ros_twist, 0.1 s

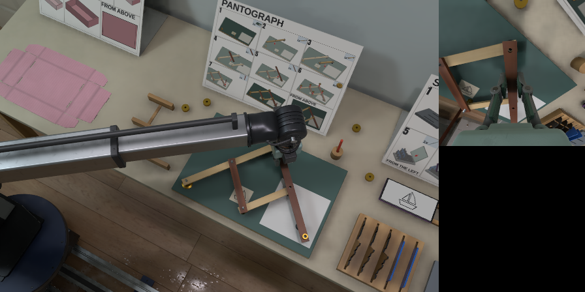R 883 589 70, 0 1 -100, 77 64 0, 18. Base. Camera 997 123 1239, -23 33 -92, 88 47 -5

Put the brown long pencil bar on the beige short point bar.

twist: {linear: {x: -0.001, y: 0.000, z: -0.013}, angular: {x: 0.00, y: 0.00, z: 0.00}}
gripper: {position: 0.000}
cmd_vel: {linear: {x: 0.000, y: 0.000}, angular: {z: 0.00}}
